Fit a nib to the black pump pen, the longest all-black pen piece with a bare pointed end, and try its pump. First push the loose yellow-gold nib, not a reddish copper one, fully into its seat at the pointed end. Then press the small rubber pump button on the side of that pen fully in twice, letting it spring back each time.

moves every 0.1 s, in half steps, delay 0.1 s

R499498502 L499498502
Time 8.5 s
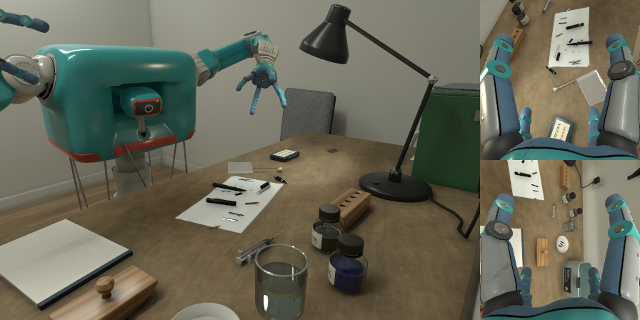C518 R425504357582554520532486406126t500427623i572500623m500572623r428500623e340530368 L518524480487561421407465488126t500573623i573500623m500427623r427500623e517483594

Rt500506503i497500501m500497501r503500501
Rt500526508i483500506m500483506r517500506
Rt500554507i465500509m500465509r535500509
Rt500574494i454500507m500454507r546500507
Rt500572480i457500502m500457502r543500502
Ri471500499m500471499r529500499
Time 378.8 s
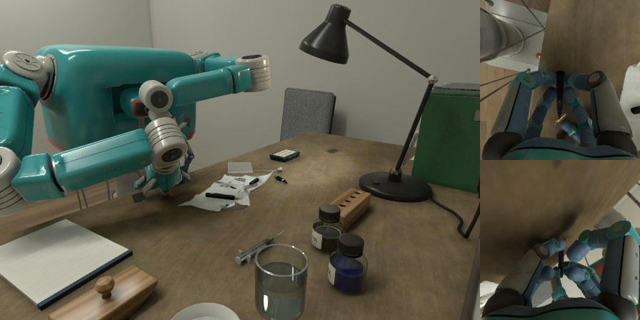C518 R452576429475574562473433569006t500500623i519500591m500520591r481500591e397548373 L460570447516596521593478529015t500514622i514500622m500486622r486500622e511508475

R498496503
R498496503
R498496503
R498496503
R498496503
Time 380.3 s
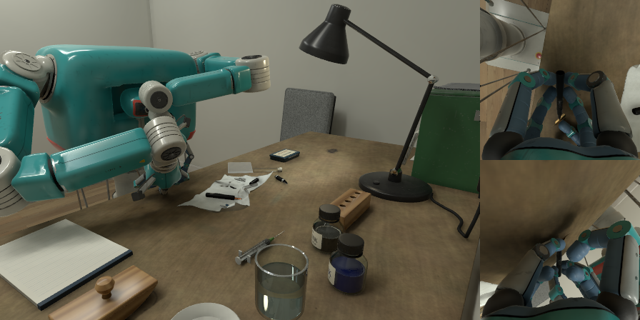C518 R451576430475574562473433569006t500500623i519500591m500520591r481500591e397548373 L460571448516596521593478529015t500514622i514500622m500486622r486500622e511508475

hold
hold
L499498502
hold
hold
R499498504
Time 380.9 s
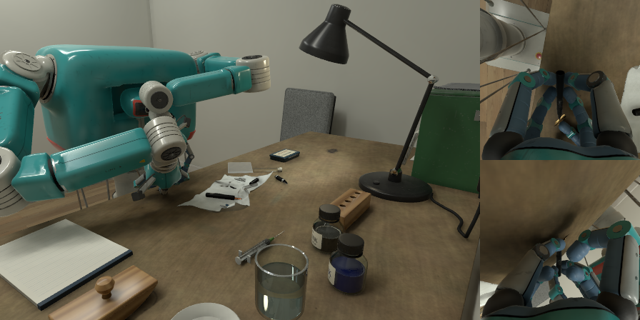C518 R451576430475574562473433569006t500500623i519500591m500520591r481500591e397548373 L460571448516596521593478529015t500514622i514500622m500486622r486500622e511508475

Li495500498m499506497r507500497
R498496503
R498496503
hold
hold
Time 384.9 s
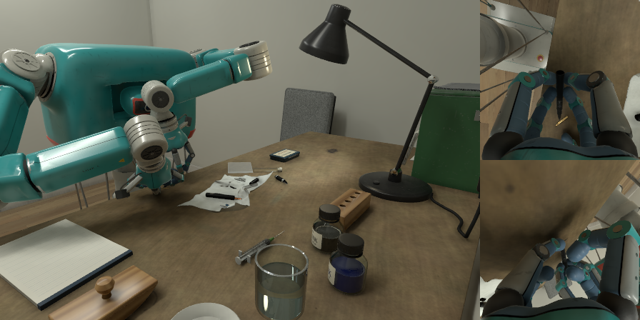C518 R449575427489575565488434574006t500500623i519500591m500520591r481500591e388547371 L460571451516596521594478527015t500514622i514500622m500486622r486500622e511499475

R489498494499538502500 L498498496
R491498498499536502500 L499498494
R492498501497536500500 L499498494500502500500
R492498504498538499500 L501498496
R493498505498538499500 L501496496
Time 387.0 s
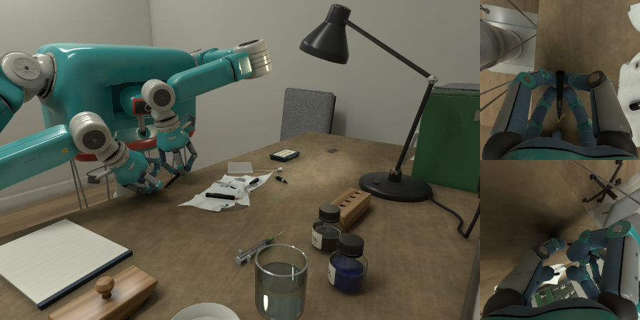C518 R446575428538578550548437562006t500500623i519500591m500520591r481500591e362551372 L462570448518596519595478520015t500514622i514500622m500486622r486500622e511498475

L525500491500512500500
L519502492500508500500
L511502496500506500500
L504504498500506500500
L499502502500506500500
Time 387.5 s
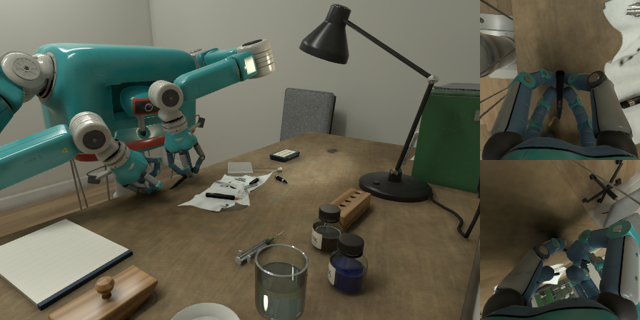C518 R446575428538578550547437562006t500500623i519500591m500520591r481500591e362551372 L468570445520596518597478510015t500514622i514500622m500486622r486500622e513498477

L496500502500504500500
L496498505500504500500
L498498506500504500500
L498498506500504500500
L498496506500506500500
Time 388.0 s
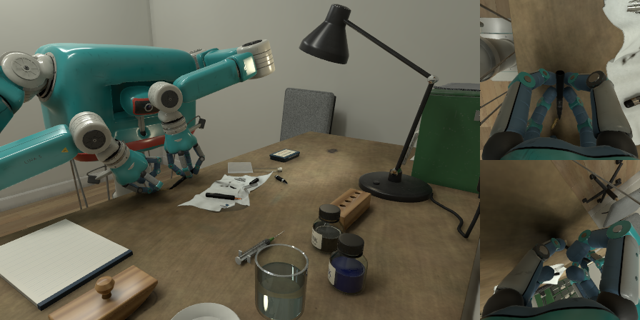C518 R446575428538578550547437562006t500500623i519500591m500520591r481500591e362551372 L468571446520596517597478506015t500514622i514500622m500486622r486500622e513498477

Li494499498m501506498r507499497
L499498502498504499500i494499498m501506498r507499497
L499498502i494499497m501506497r507499497
L498498503i494499497m501507497r506499497
Li494499497m501507497r507499497
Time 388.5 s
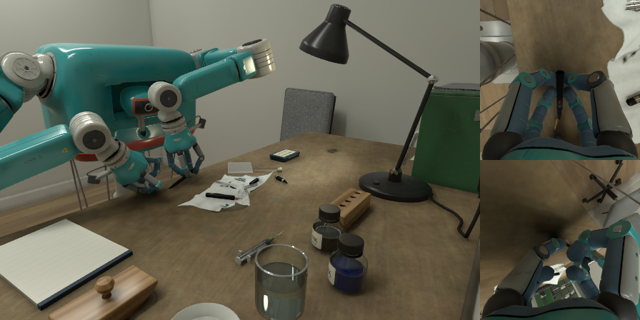C518 R446575428538578550547437562006t500500623i519500591m500520591r481500591e362551372 L468571447521596516598478503015t500514622i514500622m500486622r486500622e513498477

Li494499497m501506497r507499497
Li494499497m501507497r507499497
Li494499497m501507497r507499497
Li494499497m501507497r507499497
L499498502500502500500i494499497m501507497r507499497
L497498500500504500500i494499497m501507497r507499497
L497498500499504502500i494499497m501507497r507499497
L498498499499504502500i494499497m501507497r507499497
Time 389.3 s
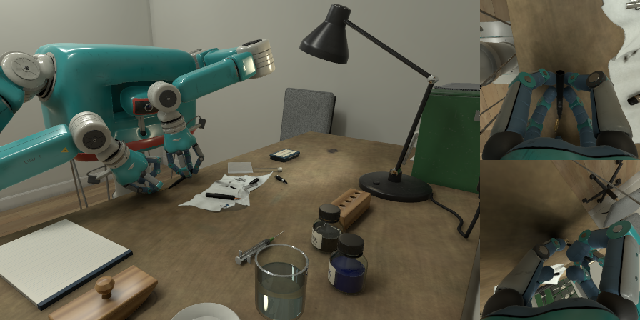C518 R446575428538578550547437562006t500500623i519500591m500520591r481500591e362551372 L467571447521596515598478501014t500514622i514500622m500486622r486500622e513498477

L499498502499506502500i494499497m501507497r507499497
L499498502499506502500i494499497m501507497r507499497
L502498504499502502500i494499497m501507497r507499497
L503498505498500503500i494499497m501507497r507499497
L505498507i494499497m501507497r507499497
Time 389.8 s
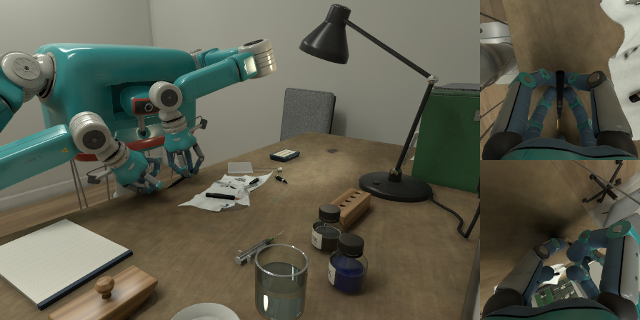C518 R446575428538578550547437562006t500500623i519500591m500520591r481500591e362551372 L467571447520597513598480498014t500514622i514500622m500486622r486500622e514498477

L507498508499502502500i494499498m501507497r507499497
L504500508499504502500i494499498m501507497r507499497
L499500507496502502500i494499497m501507496r507499497
Li494499497m501507496r507499497
L499496502500500500500i494499497m501507496r507499497
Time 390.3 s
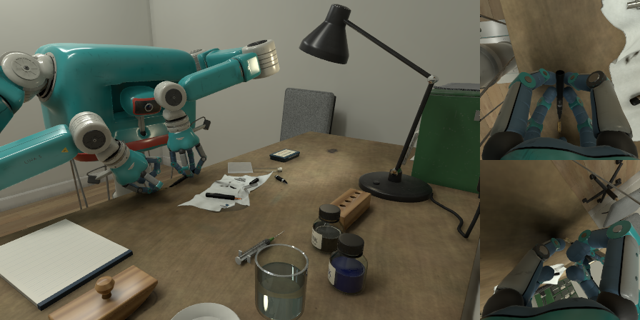C518 R446575428538578550547437562006t500500623i519500591m500520591r481500591e362551372 L468572449518598510598482497014t500514622i514500622m500486622r486500622e517498480

Li494499497m501507497r507499497
Li494499497m501507497r507499497
Li494499497m501507497r507499497
R498498506 L498498499500502500500t500496498i494499497m501507497r507499497
R500498510 L497498498500504500500i494499497m501507497r507499497
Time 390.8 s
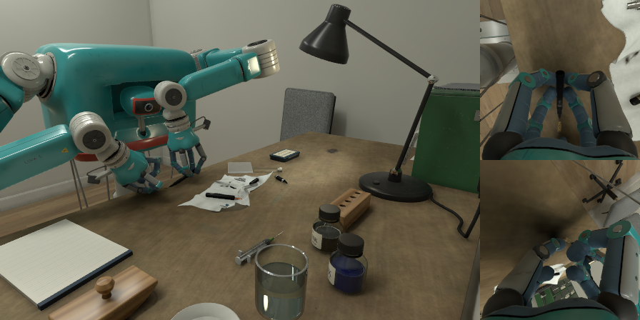C518 R446575428538578550548437562006t500500623i519500591m500520591r481500591e362551372 L468571449518598511598482497015t500514622i514500622m500486622r486500622e517498480

R500498513 L497498498i494499497m501507496r507499496
R500498510 Li494499497m501507496r507499496
R499500507 L498496499i494499497m501507496r507499496
Li494499497m501507497r506499497
Li494499497m501507497r506499497
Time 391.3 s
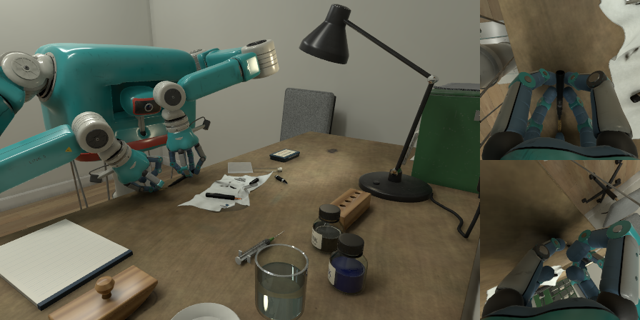C518 R447575430538578550547437562006t500500623i519500591m500520591r481500591e363552372 L468571448519598511598482495015t500514622i514500622m500486622r486500621e516498479

L499498502i494499497m501507497r506499497
Li494499497m501507497r506499497
Li494499497m501507497r506499497
Li494499497m501507497r506499497
Li494499497m501507497r506499497
R498498499 Li494499497m501507497r506499497
R498500499 Li494499497m501507496r506499497
Li494499497m501507496r506499497
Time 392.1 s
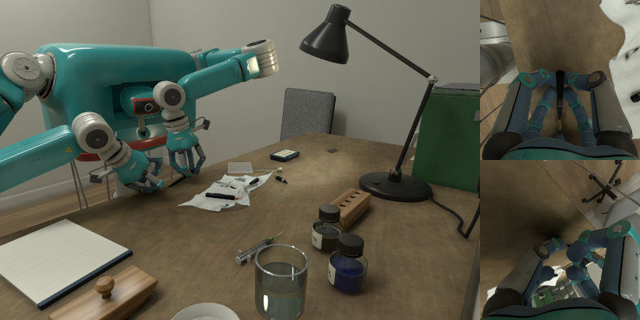C518 R447575430538578550547437562006t500500623i519500591m500520591r481500591e363552372 L468571448519598511598482495015t500514622i514500622m500486622r486500621e516498479

Li494499497m501507496r506499497
R500500500 Lt500495498i494499497m501507497r506499497
Li494499497m501507497r506499497
R499498502 Li494499497m501507497r506499497
Li494499498m501507497r506499498
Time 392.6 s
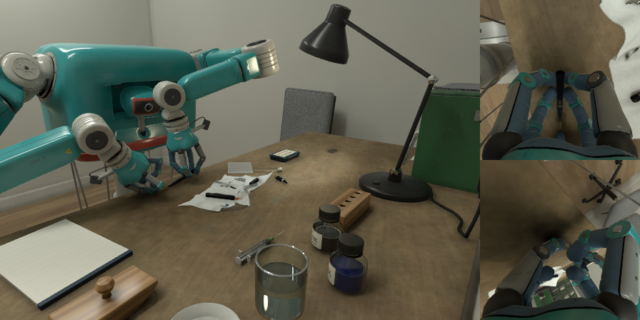C518 R447576430538578550547437562006t500500623i519500591m500520591r481500591e363552372 L468571448519598511598482495015t500514622i514500622m500486622r486500621e516498479

Li494499498m501507497r506499498
Li494499498m501507497r506499498
Li494499497m501507497r507499497
L497498500i494499497m501507497r507499497
L496500499i494499497m501507497r506499497
L495498496i494499497m501507497r506499497
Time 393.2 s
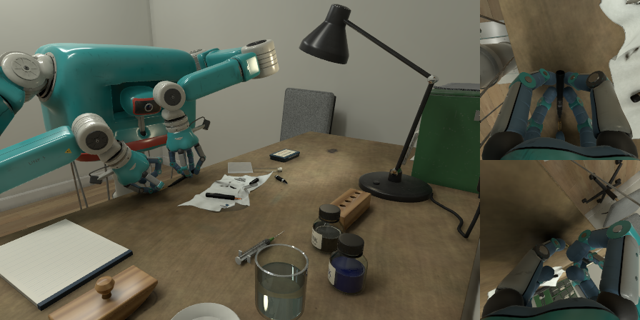C518 R447576430538578550548437562006t500500623i519500591m500520591r481500591e363552372 L468571448519598511598482495015t500514622i514500622m500486622r486500622e516498479

L495498496i494499497m501507497r506499497
L495498496i494499497m501507497r506499497
L494498498i494499497m501507497r506499497
L494496498i494499497m501507496r506499497
L494496498i494499497m501507496r506499497
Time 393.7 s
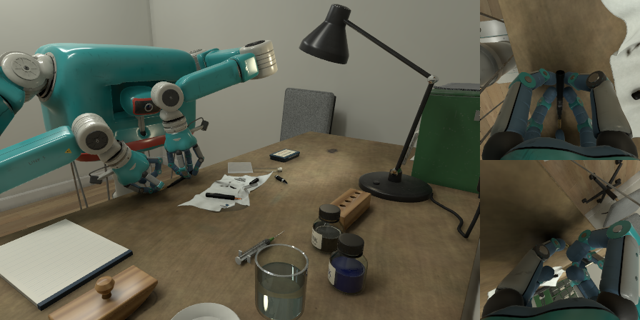C518 R447576430538578550547437562006t500500623i519500591m500520591r481500591e363552372 L467572447519598511598482495015t500514622i514500622m500486622r486500622e515499478

L495498496i494499497m501507496r506499497
L495498496i494499497m501507497r506499497
L495498496i494499497m501507497r506499497
Li494499497m501507497r506499497
L497498500i494499497m501507496r506499497
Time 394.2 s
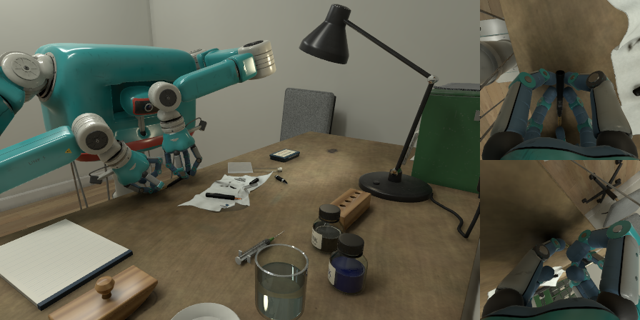C518 R447576430538578550547437562006t500500623i519500591m500520591r481500591e363552372 L466572446519598511598482495015t500514622i514500622m500486622r486500622e514499477

Li494499497m501507496r506499497
Li494499497m501507496r506499497
Li494499497m501507497r506499497
Li494499497m501507497r506499497
Li494499497m501506497r506499497
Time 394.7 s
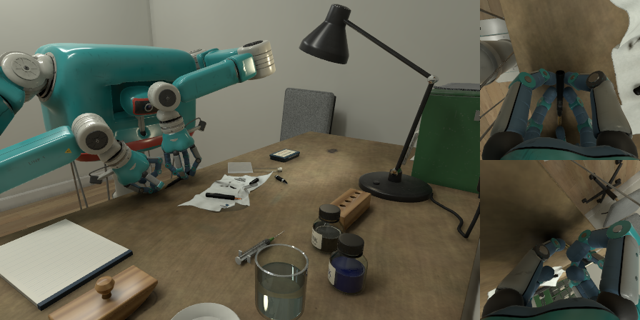C518 R447576430538578550547437562006t500500623i519500591m500520591r481500591e363552372 L465572446519598511598482495014t500514622i513500622m500486622r486500622e514499477

Li494499497m501507497r506499497
Li494499497m501507497r506499497
L498496499i494499497m501507497r506499497
L497496498i494499497m501507496r506499497
L496496499i494499497m501507496r506499497
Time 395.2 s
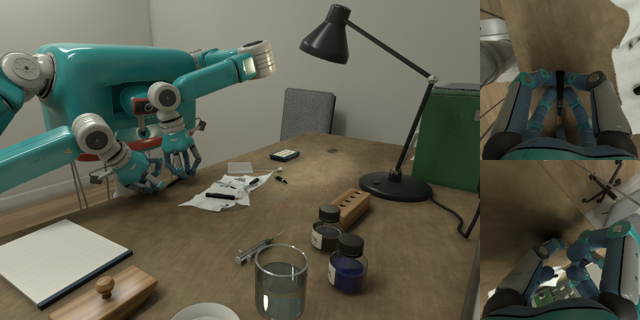C518 R447576430538578550547437562006t500500623i519500591m500520591r481500591e363552372 L465572446519598511598482495015t500514622i514500622m500486622r486500622e513499477

L496496499i494499497m501507496r506499497
L496496499i494499497m501506497r506499497
L497498498i494499497m501506497r506499497
Li494499497m501506497r506499497
Li494499497m501507497r506499497
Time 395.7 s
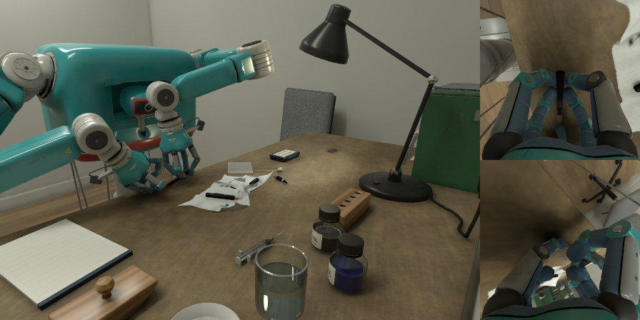C518 R447576430538578550547437562006t500500623i519500591m500520591r481500591e363552372 L465571445519598511598482495015t500514622i513500622m500486621r486500621e513499476

L499496502i494499497m501507497r506499497
Li494499497m501507497r506499498
Lt500495497i494499497m501507497r506499498
Li494499497m501507497r506499498
Li494499497m501507497r506499497
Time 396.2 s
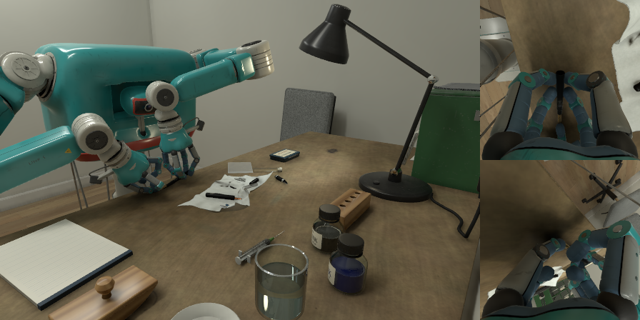C518 R447576430538578550547437562006t500500623i519500591m500520591r481500591e363552372 L464571445519598511598482495015t500514622i513500622m500486622r486500622e513499476

Li494499498m501507497r506499497
hold
L498498499
L497500498i494499497m501507497r506499498
L496500499i494499497m501507497r506499498
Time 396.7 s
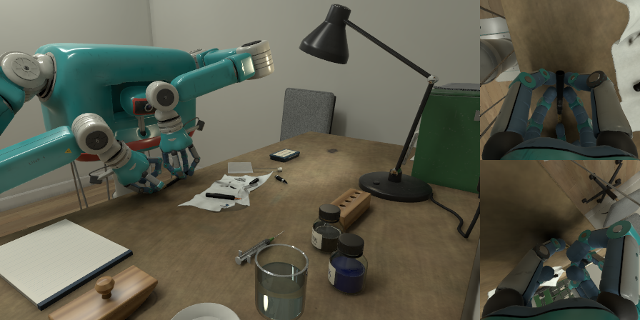C518 R447576430538578550547437562006t500500623i519500591m500520591r481500591e363552372 L464571444519598511598482495015t500514622i514500622m500486622r486500622e513499476

L496498499t500495498i494499497m501507497r506499498
Li494499497m501507497r506499497
Li494499497m501507497r506499497
Li494499497m501507497r506499497
Li494499497m501507496r506499497
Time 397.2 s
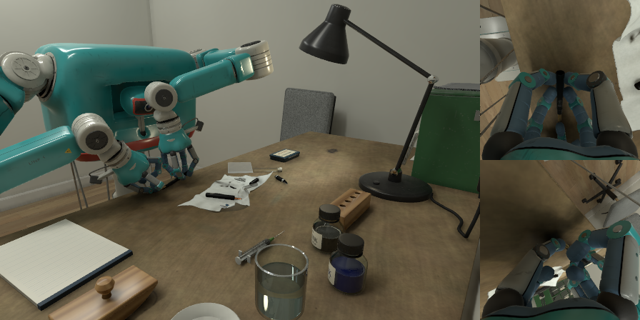C518 R447576430538578550547437562006t500500623i519500591m500520591r481500591e363552372 L464571444519598511598482495015t500514622i514500622m500486622r486500622e512499476

Li494499497m501507496r506499497
L497498500i494499497m501507496r506499497
Li494499497m501507497r506499497
L497498498i494499497m501507497r506499497
Li494499497m501507497r506499497
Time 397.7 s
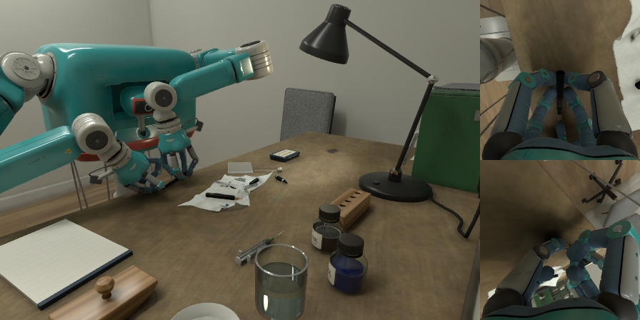C518 R447576430538578550547437562006t500500623i519500591m500520591r481500591e363552372 L464572444519598511598482495015t500514622i514500622m500486622r486500622e512499476

Rt500499501 Li494499497m501507497r506499497
Li494499497m501507497r506499497
L499496502i494499497m501507496r506499497
Li494499497m501507496r506499497
Li494499497m501507496r506499497
Rt500498500 Li494499497m501507497r506499497
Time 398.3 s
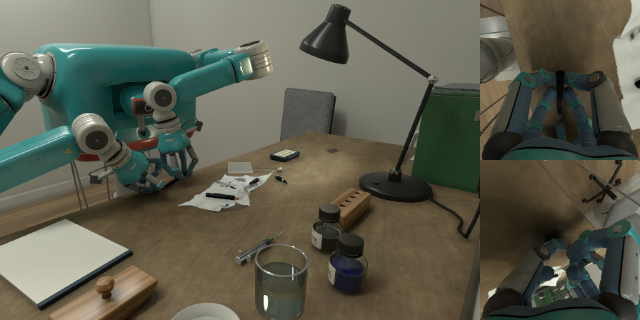C518 R447576430538578550547437562006t500500623i519500591m500520591r481500591e363552372 L463571444519598511598482495014t500514622i513500622m500486622r486500622e511499475

Li494499497m501507497r506499497
hold
hold
hold
L497496500
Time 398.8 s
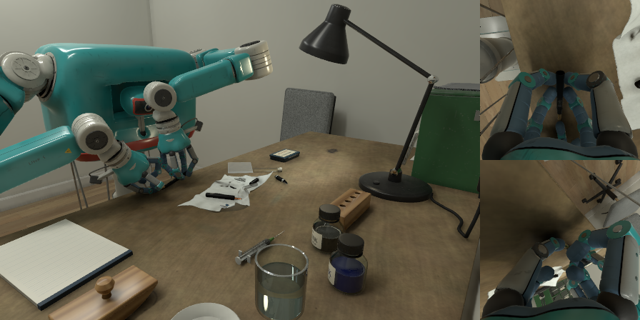C518 R447576430538578550547437562007t500499623i519500591m500520591r481500591e363552372 L463571444519598511598482495015t500514622i514500622m500486622r486500622e511499475

hold
L499494502
Rt500500501
L500496500
hold
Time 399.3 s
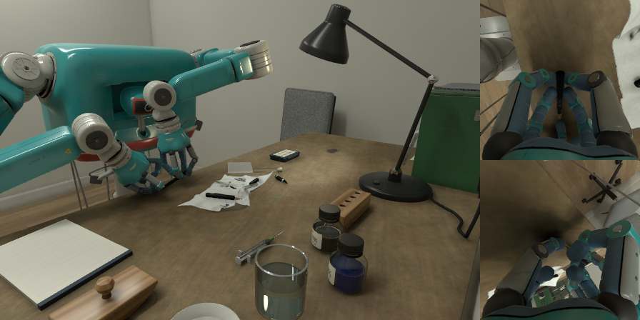C518 R447576430538578550547437562007t500499623i519500591m500520591r481500591e363552372 L463571444519598511598482495015t500514622i513500622m500486622r486500622e511499475

hold
hold
L499498502499500502500
R499496502
R499494502 L499498502496500505500
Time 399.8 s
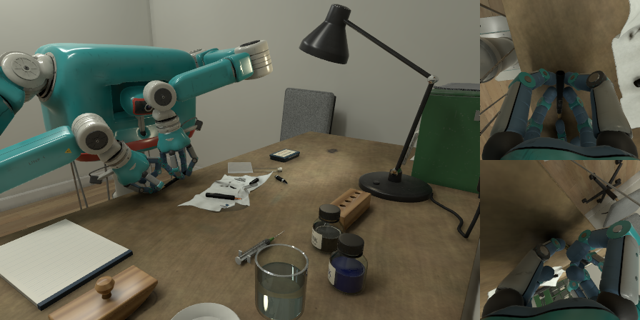C518 R447576430538578550547437562006t500500624i519500591m500520591r481500591e363552372 L463571444518598510598482495015t500514622i513500622m500486622r486500622e512499476

R500492500 L500498503493500505500
R500490500 L502500501492500507500
R499490502 L502500501494500508500
R499492502 L500498503493500509500i495499498m501507497r506499498
R499492502 L500498503491500508500i495499498m501507497r506499498
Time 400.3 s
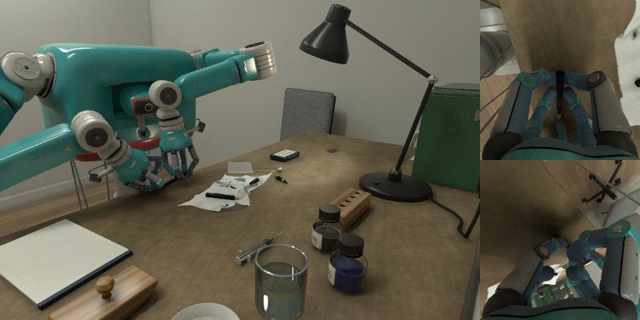C518 R447574430538578550547437562006t500500624i519500591m500520591r481500591e363551372 L463571444513599506599487496015t500514622i513500622m500486622r486500622e515500478

R499492502 L499500502494500508500i495499497m501507496r506499497
L500498500496500505500i494499497m501507496r506499497
R500496500 L500498500498500503500i494499497m501507496r506499497
L499498502
hold
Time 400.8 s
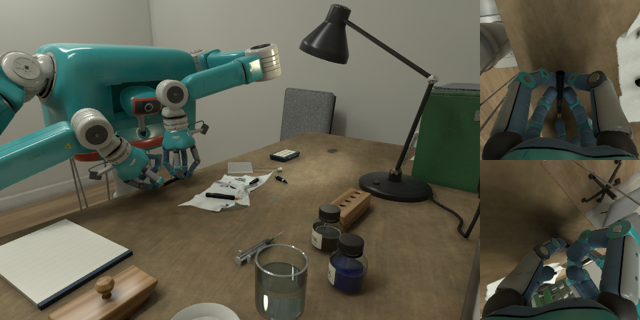C518 R447573430538578550547437562006t500500624i519500591m500520591r481500591e364551371 L464572444507600500600493496014t500514622i514500621m500486622r486500622e519501481

hold
R499496502 L500498503497500500500i495499498m501507497r506499497
R499494502 L500498503495500503500
R499492502 L502498501494500508500i495499498m501507497r506499497
R499492502 L502500501494500508500i494499497m501507496r506499497
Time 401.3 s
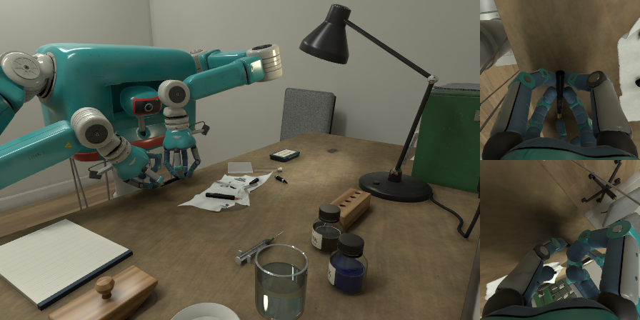C518 R447573430538578550548437562006t500500624i519500591m500520591r481500591e364551371 L464572444505600498600495496015t500514622i514500622m500486622r486500622e520501482

R500492500 L500500503494500508500i494499497m501507496r506499497
R500490500 L500498503491500508500i494499497m501507496r506499497
R499490502 L499498502491500508500i495499498m501507497r506499497
R499490502 L499500502493500509500i495499498m501507497r506499497
L500500500494500508500i495499498m501507497r506499497
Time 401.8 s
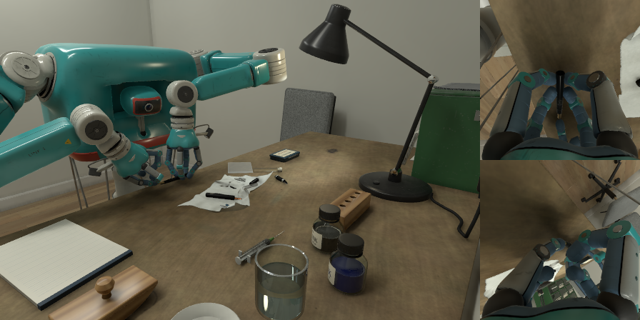C518 R447571430538578550547437562006t500500624i519500591m500520591r481500591e365550371 L464572444498600492600502496014t500514622i514500621m500486622r486500622e524503486

R499494502 Li494499498m501507497r506499498
R499494502 L499498502499500502500i494499498m501507497r506499498
Li494499497m501507496r506499497
R500496500t500500499 Li494499497m501507496r506499497
Li494499497m501507496r506499497
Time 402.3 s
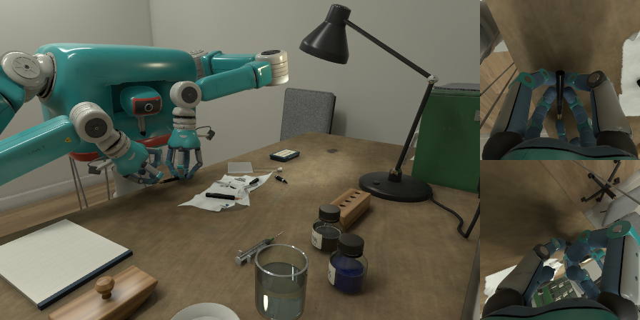C518 R447570430538578550548437562006t500500624i519500591m500520591r481500591e365549370 L464573444494599489600506496014t500514622i514500622m500486622r486500622e526504489

R499494502 Li495499498m501507497r506499497
R499494502 Li495499498m501507497r506499497
Li495499498m501507497r506499497
Li494499497m501507496r506499497
Li494499497m501507496r506499497
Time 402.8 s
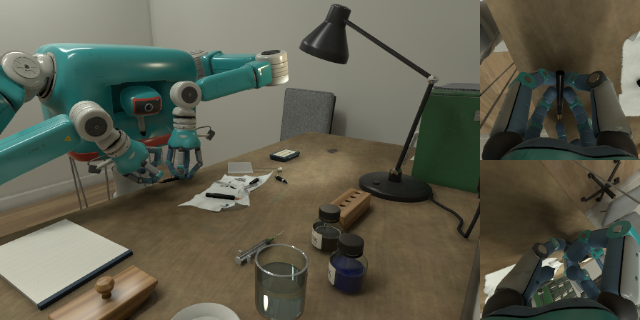C518 R447569430538578550548437562006t500500623i519500591m500520591r481500591e365549370 L464573444494599489600506496015t500514622i514500622m500486622r486500622e526504489

Li494499497m501507496r506499497
Li494499498m501507497r506499498
R496496499 Li494499497m501507497r506499497
R494496498 Li494499497m501507497r506499497
R492498497 Li494499497m501507497r506499497
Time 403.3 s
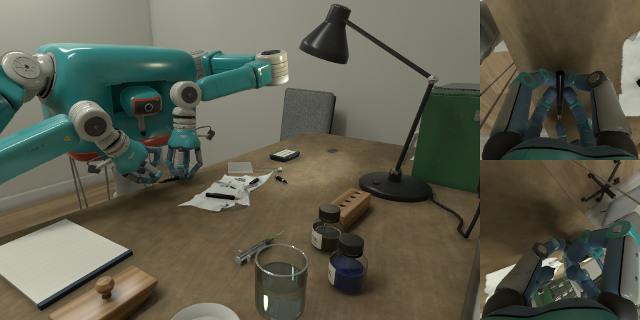C518 R446569430538578550548437562006t500500623i519500591m500520591r481500591e365549370 L464573444494599489600506496015t500514622i514500622m500486622r486500622e526504489

R494502498 Li494499498m501507497r506499498
R494504498 Li494499498m501507497r506499498
R497504498 Li494499497m501507496r506499497
R498502499 Li494499497m501507497r506499497
R498502499 Li494499497m501507497r506499497
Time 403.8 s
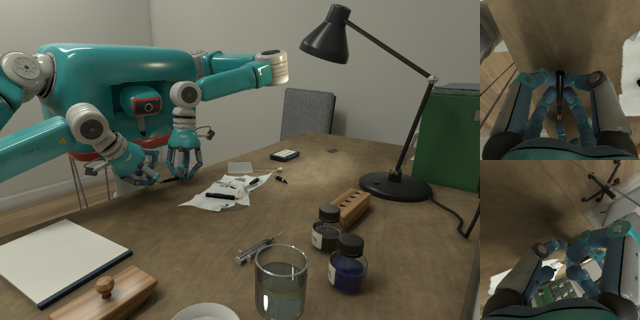C518 R445570429538578550548437562006t500500623i519500591m500520591r481500591e363549370 L464573444494599489600506496014t500514622i513500622m500486622r486500622e526504489

R499502502 Li494499497m501507497r506499497
R500500503 Li494499497m501507496r506499497
Li494499497m501507496r506499497
Li494499497m501507496r506499497
Li494499497m501507497r506499497
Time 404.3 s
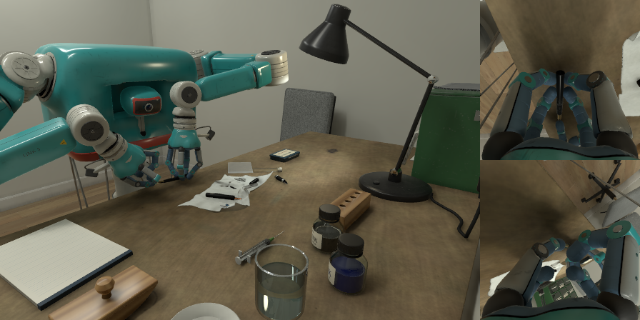C518 R445571429538578550548437562006t500500623i519500591m500520591r481500591e363549370 L464573444494599489600506496014t500514622i513500622m500486622r486500622e526504489

Li494499497m501507497r506499497
Li494499497m501507497r506499497
R500498503 Li494499497m501507496r506499497
Li494499497m501507496r506499497
R500498503 Li494499498m501507497r506499498
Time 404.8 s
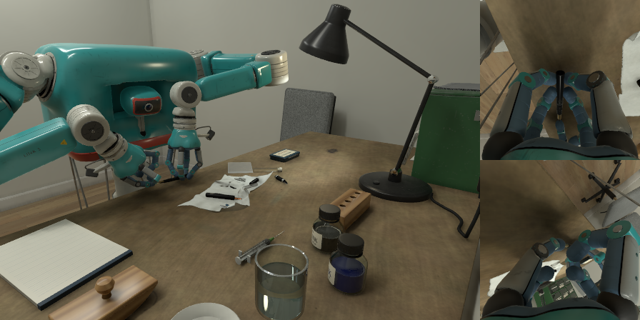C518 R445571429538578550547437562006t500500623i519500591m500520591r481500591e363549371 L464573444494599489600506496014t500514622i513500622m500486622r486500622e526504489

R502498504 Li494499497m501507497r506499497
Li494499497m501507497r506499497
R502498504 Li494499497m501507497r506499497
Li494499498m501507497r506499498
R503498502t500501500 Li494499498m501507497r506499498
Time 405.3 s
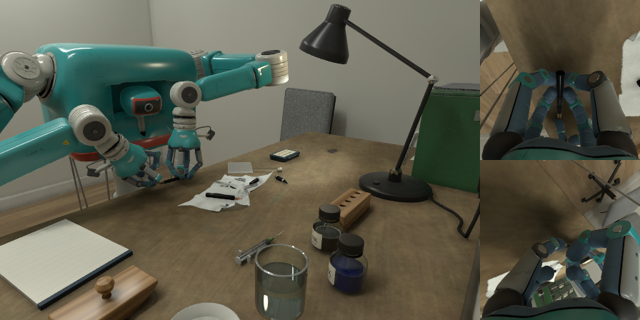C518 R446571430538578550547437562007t500500623i519500591m500520591r481500591e364550371 L464573444494599489600505496015t500514622i513500622m500486622r486500622e526504489

R503498502 Li494499497m501507496r506499497
R502496504t500501500 Li494499497m502507497r506499497
Li494499497m502507497r506499497
R500498503t500502500 Li494499497m502506497r506499497
Li494499497m502507497r506499497
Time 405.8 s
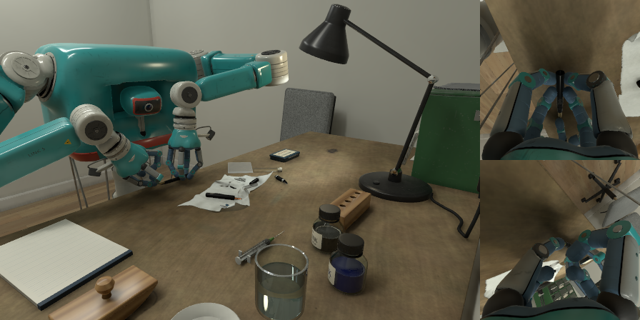C518 R446571430538578550548437562008t500499624i519500591m500520591r481500591e365550371 L464573444494599489600505496014t500514622i514500622m500486622r486500622e526504489

Rt500503499 Li494499497m502507496r506499497
Li494499497m502507496r506499497
R500498500t500502499 Li494499497m502507496r506499497
R498498499 Li494499497m502506497r506499497
R496498499 Li494499497m502506497r506499497
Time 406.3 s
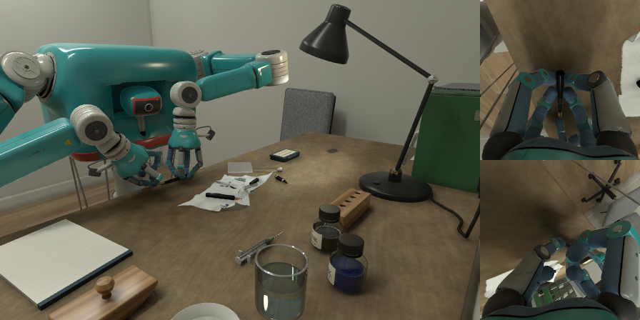C518 R446571430538578550548437562007t500499624i519500591m500520591r481500591e365550371 L464573444494599489600505496014t500514622i514500622m500487622r486500622e526504489

R494498498t500501499 Li494499497m502506497r506499497
R495498496 Li494499497m502506497r506499497
R495498496 Li494499498m502506497r506499497
R495498496 Li494499498m502507497r506499498
R496498499 Li494499498m502507497r506499498
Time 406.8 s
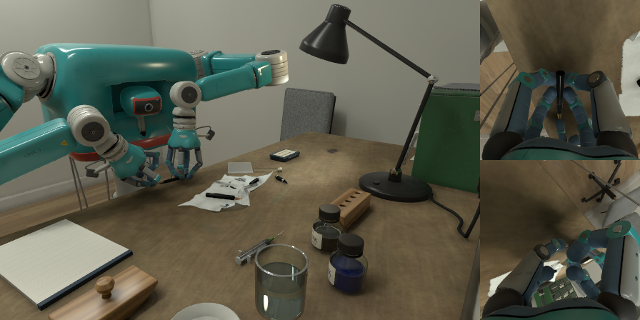C518 R445571429538578550548437562006t500501623i519500591m500520591r481500591e363549371 L464573444494599489600506496014t500514622i514500622m500486622r486500622e526504489

R497500500 Li494499497m502507496r506499497
Li494499497m502507497r506499497
Li494499497m502507497r506499497
Li494499497m502507497r506499497
Li494499497m502507496r506499497
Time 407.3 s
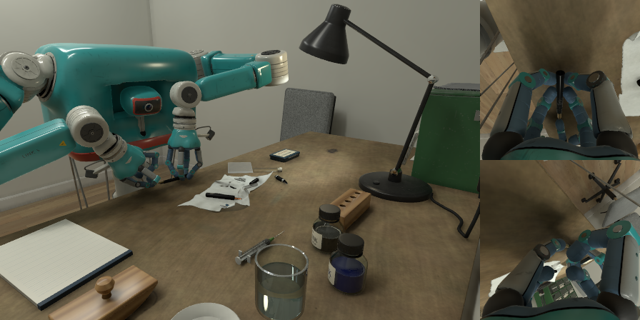C518 R445572429538578550547437562006t500500623i519500591m500520591r481500591e362549371 L464573444494599489600506496015t500514622i513500622m500486622r486500622e526504489

R497500500 L499500502502500497500i494499497m502507496r506499497
R496504499 L497502500504500495500i494499497m502507496r506499497
R498508499 L498502499505500494500i494499497m502507497r506499497
R500510500 L500504500505500494500i494499497m502507497r506499497
R499510502 L499504502505500494500i494499497m502507497r506499497
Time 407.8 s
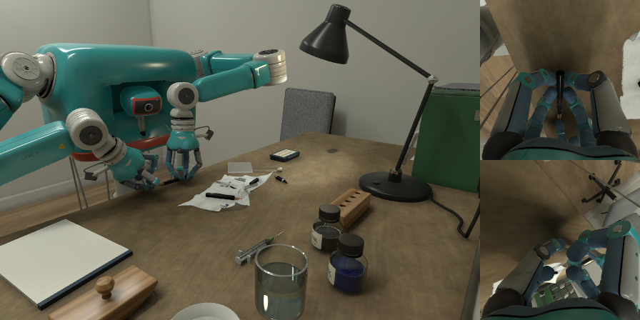C518 R445573428538578550548437562006t500500623i519500591m500520591r481500591e361550371 L464573444498600492600502496014t500514622i513500622m500486622r486500622e524504487

R499508502 L497504500504500495500i494499497m502507496r506499497
R500504500 L498502499502500497500i494499497m502507496r506499497
R500502500 Li494499498m502507497r506499498
L499500502501500498500i494499497m502506497r506499497
R499500502 Li494499497m502506497r506499497
